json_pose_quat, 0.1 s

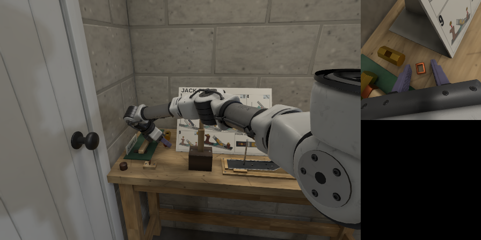R 909 -123 841, -1 -64 -76, -100 3 -1, 43. Base. Camera 208 273 1294, 76 -52 -39, -57 -82 -1
{"arm": {"position": [0.909, -0.123, 0.841], "rotation": [0.242, 0.653, -0.675, 0.243], "gripper": 0.043}, "base": [0.000, 0.000, 0.000]}

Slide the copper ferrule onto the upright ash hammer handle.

{"arm": {"position": [0.910, -0.124, 0.837]}}
